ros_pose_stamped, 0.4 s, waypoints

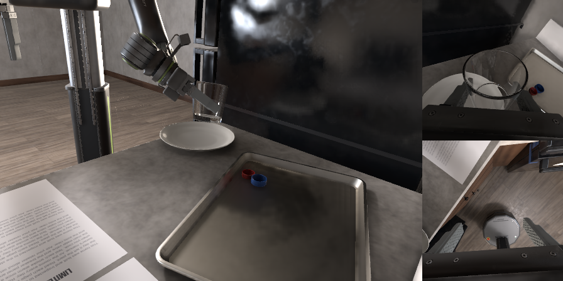R 596 69 229, 0 0 -100, 0 -100 0, 110. L 485 511 110, 1 82 -58, 97 13 21, 75. Camera 1184 473 319, -92 6 -40, 4 100 6
right_pose: {position: {x: 0.5960, y: 0.0688, z: 0.2291}, orientation: {x: 1.000, y: -0.001, z: -0.002, w: 0.001}}
right_gripper: {position: 0.1100}
left_pose: {position: {x: 0.4847, y: 0.5108, z: 0.1103}, orientation: {x: -0.547, y: -0.699, z: -0.367, w: 0.278}}
left_gripper: {position: 0.0750}

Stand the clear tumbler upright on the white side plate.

right_pose: {position: {x: 0.5962, y: 0.0691, z: 0.2292}, orientation: {x: 1.000, y: -0.001, z: -0.001, w: 0.000}}
left_pose: {position: {x: 0.4517, y: 0.4860, z: 0.0643}, orientation: {x: -0.606, y: -0.609, z: -0.361, w: 0.363}}
left_gripper: {position: 0.0651}
